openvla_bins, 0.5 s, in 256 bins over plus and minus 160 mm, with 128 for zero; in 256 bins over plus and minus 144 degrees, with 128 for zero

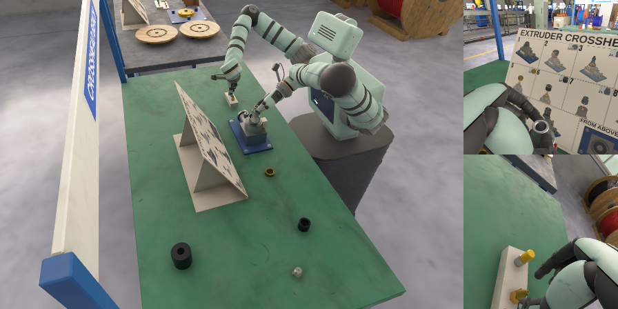R 4 -300 1387, -1 70 71, 21 -69 69, 17, tips 13 18 104, 13 60 106, 5 37 63. L 85 -170 1086, -67 33 66, 34 -67 67, 6, tips 14 -25 90, 15 -50 92, 5 -38 53. Base. Camera 849, 1 -70 -71

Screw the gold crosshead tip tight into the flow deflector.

128 128 128 128 128 128 56 128 128 128 128 128 128 128 128 128 129 107 152 128 128 128 0 128 128 128 128 128 128 128 128 128 128 128 128
